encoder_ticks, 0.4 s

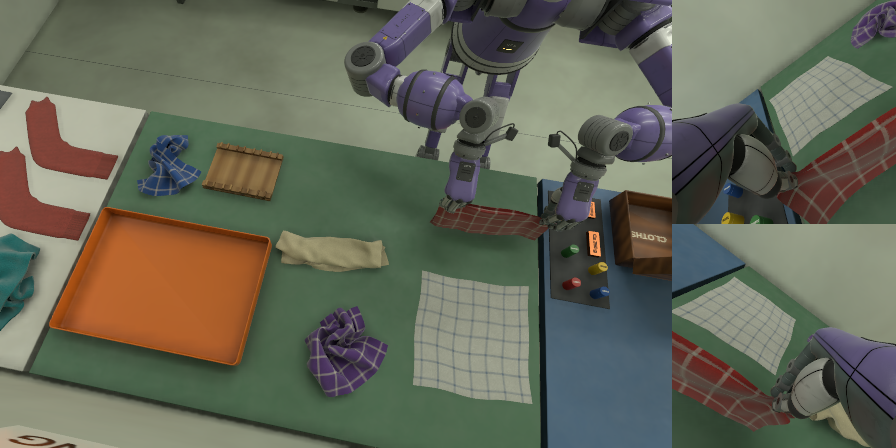R joints 99 41 -68 113 44 -88 64, 552 -113 152, 2 0 -100, 100 0 2, 0, tips 14 39 125, 22 51 126, 4 50 125, -12 47 122. L joints 103 42 -73 113 46 -86 68, 552 108 153, 2 0 -100, -100 0 -2, 0, tips 16 -37 125, 21 -52 126, 4 -49 126, -13 -47 121. Torso joints 399. Base. Camera 994 -334 971, -37 -5 -93, -19 98 2
3170,2515,1275,3337,2553,1047,2782,0,14,39,125,22,51,126,4,50,125,-12,47,122,3220,2522,1213,3338,2573,1075,2819,0,16,-37,125,21,-52,126,4,-49,126,-13,-47,121,399,0,0,2048

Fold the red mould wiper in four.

3131,2553,1244,3431,2477,1058,2850,0,16,50,122,21,43,124,4,48,124,-12,47,122,3188,2557,1176,3433,2490,1077,2893,0,16,-48,121,20,-44,123,5,-45,124,-13,-47,121,398,0,0,2048
